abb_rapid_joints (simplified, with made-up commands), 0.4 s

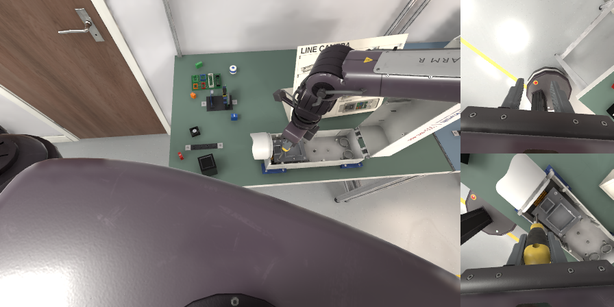R joints 102 17 -122 99 -61 7 -79, 444 -56 1045, 0 0 -100, 94 -34 0, 31. L joints 67 136 -101 121 -59 0 -46, 108 539 1054, -1 0 -100, 87 -50 0, 44. Torso joints 913. Base. Head 20 66. Camera 108 23 1600, 38 14 -91, 34 -94 0
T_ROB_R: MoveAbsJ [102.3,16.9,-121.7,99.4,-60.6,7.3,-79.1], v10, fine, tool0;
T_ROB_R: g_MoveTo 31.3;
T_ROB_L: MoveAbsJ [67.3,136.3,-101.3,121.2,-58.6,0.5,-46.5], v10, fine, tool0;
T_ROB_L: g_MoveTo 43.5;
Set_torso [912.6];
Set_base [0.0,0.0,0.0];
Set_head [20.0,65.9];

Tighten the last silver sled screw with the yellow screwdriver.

T_ROB_R: MoveAbsJ [96.8,19.0,-115.9,98.3,-65.6,3.1,-32.6], v60, fine, tool0;
T_ROB_R: g_MoveTo 0.0;
T_ROB_L: MoveAbsJ [67.4,135.9,-101.8,120.9,-58.3,0.2,-46.5], v10, fine, tool0;
Set_torso [915.2];
Set_base [0.1,-0.1,0.0];
